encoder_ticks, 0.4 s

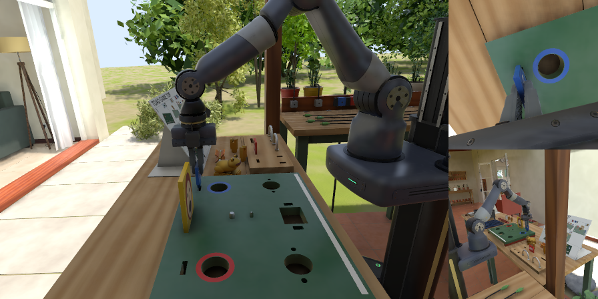R joints -2 49 71 0 60 101, 591 19 104, 0 0 -100, -99 15 0, 7. Torso joints 507. Base. Camera 599 677 393, -12 -93 -34, -99 14 -5
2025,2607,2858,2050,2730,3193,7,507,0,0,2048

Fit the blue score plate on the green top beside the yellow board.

2027,2612,2863,2052,2714,3185,0,507,0,0,2048
